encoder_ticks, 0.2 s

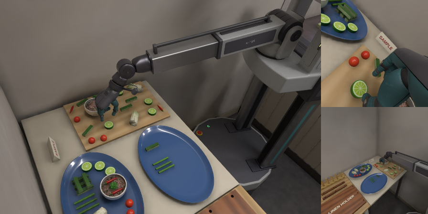R joints -6 81 275 14 -48 -25, 881 129 79, -3 -1 -100, 91 41 -3, 21, tips 16 20 121, 16 77 123, 6 35 84, -8 30 76, -17 32 67. Torso joints 702. Base. Camera 922 887 879, -25 -67 -70, -96 26 9
1985,2969,275,2210,1499,1766,21,16,20,121,16,77,123,6,35,84,-8,30,76,-17,32,67,702,0,0,2048

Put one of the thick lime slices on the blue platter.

1984,2952,277,2213,1516,1761,28,15,15,122,15,80,123,6,36,87,-8,31,78,-18,33,69,702,0,0,2048
